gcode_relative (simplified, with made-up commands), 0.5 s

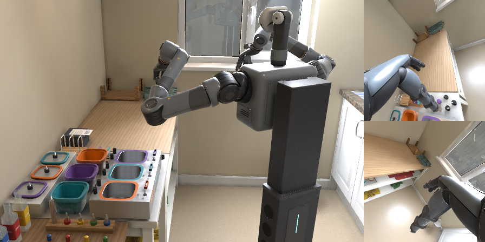R 519 -163 1276, 0 0 -100, 100 0 0, 96, tips 17 -13 122, 29 106 123, 6 107 125, -18 107 121. L 528 299 1246, 0 0 -100, -100 0 0, 96, tips 17 13 122, 29 -106 123, 6 -107 125, -13 -41 76. Base. Camera -1158 977 1767, 85 -39 -36, -42 -91 1

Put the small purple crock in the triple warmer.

T1 G91 G1 X-0.6 Y-10.2 Z12.9 A0.0 B0.0 C-1.0 S96.0
T2 G91 G1 X-5.0 Y15.0 Z6.9 A0.0 B0.0 C2.0 S84.1
T2 M100 (thumb) 0.0 -10.8 1.9
T2 M100 (index) -1.0 11.4 1.1
T2 M100 (middle) 0.0 12.2 0.0
T2 M100 (ring) 0.4 0.1 -3.7
